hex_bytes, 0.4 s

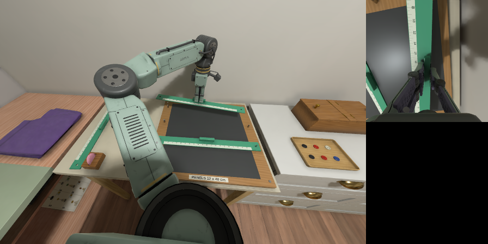R 88 402 536, 0 100 -1, 24 1 97, 12. Base. Head 5 48. Camera 513, 0 74 67, 100 0 0

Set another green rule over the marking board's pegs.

66C96D9937F97F263EFFF800800800800800
